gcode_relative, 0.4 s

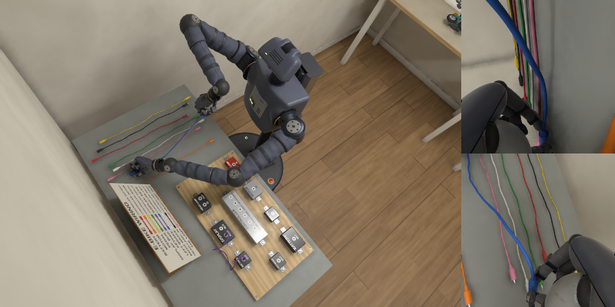R 358 -72 179, -20 13 -97, 78 -58 -24, 0, tips 14 39 123, 17 60 127, 6 45 63, -10 42 56, -20 38 54. L 775 8 11, 82 10 -56, -13 99 -2, 6, tips 14 -32 124, 15 -62 126, 6 -43 74, -10 -40 66, -21 -39 59. Base. Camera 758 652 1448, -29 -34 -89, -89 44 12

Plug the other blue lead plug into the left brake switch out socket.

T1 G91 G1 X0.0 Y0.0 Z0.0 A0.0 B0.0 C0.0 S0.5
T2 G91 G1 X0.0 Y0.0 Z0.0 A0.0 B0.0 C0.0 S0.0
T2 M100 (thumb) -0.5 -4.5 0.2
T2 M100 (index) 1.2 7.9 -0.1
